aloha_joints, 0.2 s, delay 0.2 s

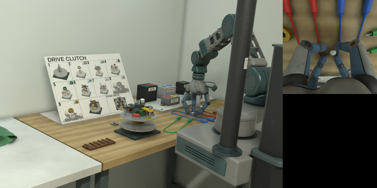R joints 75 -66 35 97 0 47 -67, 513 -228 841, 0 0 -100, 54 84 0, 38, tips 0 -26 157, 32 0 159, 0 31 158, -26 0 157. Torso joints 565. Base. Camera -764 976 1315, 80 -55 -23, -55 -83 7
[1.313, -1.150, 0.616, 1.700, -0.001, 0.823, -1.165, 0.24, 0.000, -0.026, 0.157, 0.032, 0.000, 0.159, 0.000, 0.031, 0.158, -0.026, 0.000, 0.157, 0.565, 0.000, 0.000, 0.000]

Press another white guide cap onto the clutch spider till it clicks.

[1.311, -1.151, 0.623, 1.701, 0.004, 0.818, -1.165, 0.13, 0.000, -0.025, 0.158, 0.019, 0.000, 0.157, 0.000, 0.022, 0.158, -0.025, 0.000, 0.157, 0.565, 0.000, 0.000, 0.000]
